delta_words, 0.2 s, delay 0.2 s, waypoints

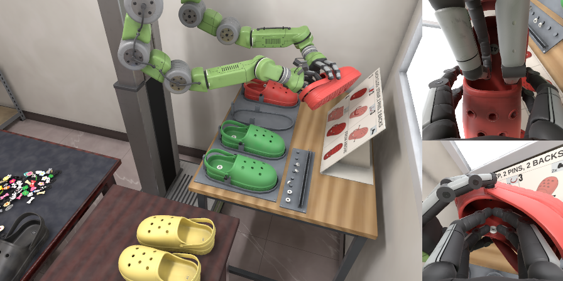R 401 642 1023, 92 38 3, -13 38 -91, 0, tips 18 -7 146, 18 6 146, -18 14 147, -18 -12 146. L 423 636 1031, 25 40 -88, -18 91 36, 110, tips 19 63 149, 18 -63 150, -18 -54 147, -18 53 147. Base. Camera 898, -2 66 75, 100 3 0

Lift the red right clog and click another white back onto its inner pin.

R down 5 away 2 ccw 1t500502499i500497499m500495498r500505498 L left 1 up 1 near 1 close 15t500449497i500574486m500576470r500426471 B500499500
